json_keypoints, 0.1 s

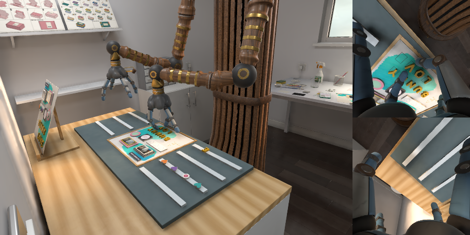R 522 -431 156, 0 0 -100, 100 0 0, 195, tips 0 -110 179, 146 0 158, 0 109 178, -146 0 158. L 465 -69 37, 1 0 -100, -100 -1 -1, 37, tips 0 29 178, 142 0 162, 0 -27 179, -144 0 159. Base. Camera 1046 874 505, -55 -75 -36, -79 60 -6
{"right": {"points": [522.1, -430.4, 275.5, 414.7, -431.2, 155.3, 630.1, -430.5, 155.7], "thumb": [0.0, -109.8, 179.3], "index": [145.9, -0.2, 157.8], "middle": [-0.3, 109.5, 178.3], "ring": [-145.6, 0.0, 157.6]}, "left": {"points": [464.5, -69.3, 156.6, 436.9, -69.5, 36.5, 493.5, -69.0, 36.8], "thumb": [0.0, 29.3, 178.4], "index": [141.6, 0.0, 161.6], "middle": [0.1, -26.9, 178.7], "ring": [-144.1, 0.1, 159.3]}, "base": [0.0, 0.0, 0.000]}

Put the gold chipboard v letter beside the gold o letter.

{"right": {"points": [522.0, -430.1, 275.6, 414.6, -431.1, 155.3, 630.0, -430.4, 155.8], "thumb": [0.0, -109.7, 179.3], "index": [145.1, -0.2, 158.2], "ring": [-145.7, 0.0, 157.5]}, "left": {"points": [463.8, -69.6, 168.0, 444.4, -69.6, 46.8, 495.5, -69.1, 49.4], "thumb": [0.0, 26.3, 177.9], "index": [143.9, 0.0, 159.2], "middle": [0.1, -25.3, 178.6], "ring": [-143.4, 0.1, 160.1]}, "base": [0.0, 0.1, 0.000]}
